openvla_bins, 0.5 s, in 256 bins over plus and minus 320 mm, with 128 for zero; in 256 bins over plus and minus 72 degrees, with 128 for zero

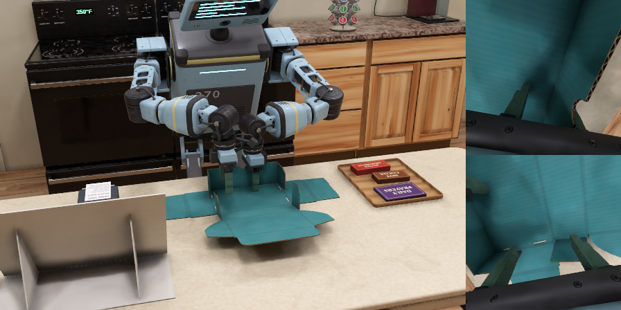R -21 85 1597, 3 91 41, 20 40 -90, 86. L 69 100 1761, 3 92 38, -23 -37 90, 44. Base. Camera 1559, -3 -91 -40

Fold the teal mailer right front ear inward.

117 143 116 128 128 128 199 128 128 128 128 128 128 102 128 128 128
